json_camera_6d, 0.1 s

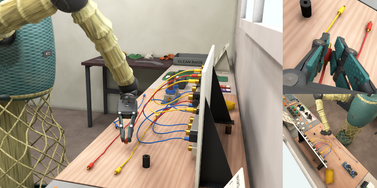R -59 163 1120, -2 88 -48, -100 -1 3, 13. Camera 527, 0 -96 -27
{"arm": {"position": [-0.059, 0.163, 1.120], "rotation": [-0.023, -0.482, -0.876, -1.000, -0.006, 0.029], "gripper": 0.013}}

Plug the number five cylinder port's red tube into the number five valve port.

{"arm": {"position": [-0.066, 0.127, 1.153], "rotation": [0.021, -0.489, -0.872, -1.000, 0.011, -0.030], "gripper": 0.000}}
